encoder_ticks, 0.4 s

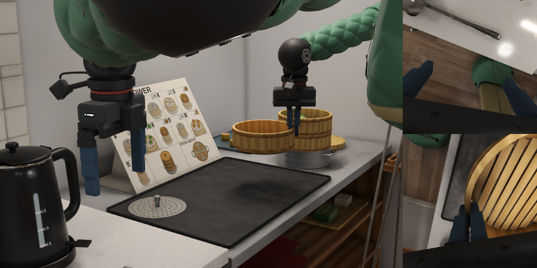R joints 43 76 -75 139 59 -79 -47, 430 -332 171, -1 0 -100, 92 38 -1, 5. L joints 40 83 -57 136 74 -82 52, 481 407 265, 0 0 -100, 0 -100 0, 110. Torso joints 945. Base. Camera 2 1055 529, 44 -86 -25, -89 -45 -1
2539,2912,1192,3632,2721,1154,1509,5,2498,2997,1400,3598,2887,1117,2644,110,945,0,0,2048

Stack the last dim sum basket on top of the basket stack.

2545,3075,1228,3628,2822,1231,1378,0,2498,2995,1400,3597,2887,1116,2644,110,945,0,0,2048
